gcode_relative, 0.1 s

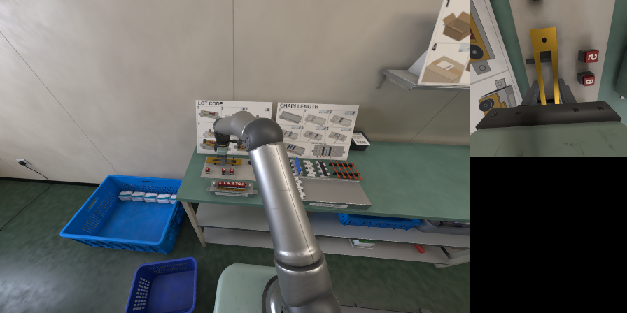R 610 274 23, 0 0 -100, -100 1 0, 40. Camera 14 158 651, 71 7 -70, 9 -100 0

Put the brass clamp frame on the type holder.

G91 G1 X0.1 Y-0.1 Z6.0 A0.0 B0.0 C0.0 S0.2
